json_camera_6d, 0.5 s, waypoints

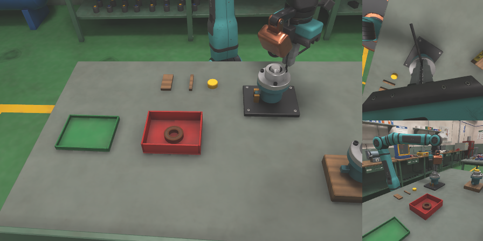R 282 -160 844, 6 69 72, 63 54 -56, 4. Camera 662, -7 -68 -73
{"arm": {"position": [0.282, -0.160, 0.844], "rotation": [0.773, -0.493, 0.399, 0.631, 0.535, -0.561], "gripper": 0.004}}

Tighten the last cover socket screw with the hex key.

{"arm": {"position": [0.282, -0.156, 0.842], "rotation": [0.850, 0.352, -0.392, -0.524, 0.645, -0.556], "gripper": 0.000}}
